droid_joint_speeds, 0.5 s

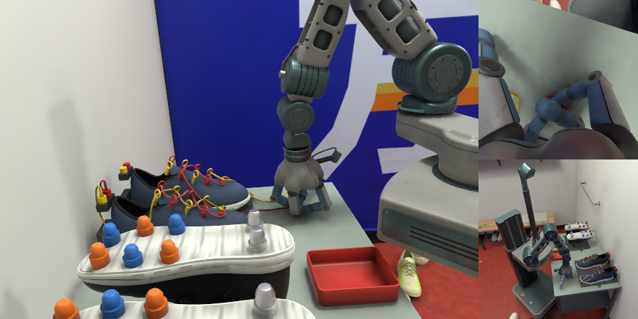R joints 30 -83 33 133 6 17 -60, 388 102 -8, 4 -11 -99, -36 92 -12, 83, tips 0 -126 136, 7 0 131, 0 -23 98, -8 0 130. Torso joints 568. Base. Camera -122 708 433, 72 -60 -34, -66 -75 -7

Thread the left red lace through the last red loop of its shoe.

[-0.19, 0.40, -0.20, -0.39, -0.19, 0.71, 0.85, 0.48, 0.000, 0.000, 0.000, 0.000, 0.000, 0.000, 0.000, 0.000, 0.000, 0.000, 0.000, 0.000, 0.002, 0.000, 0.000, 0.000]
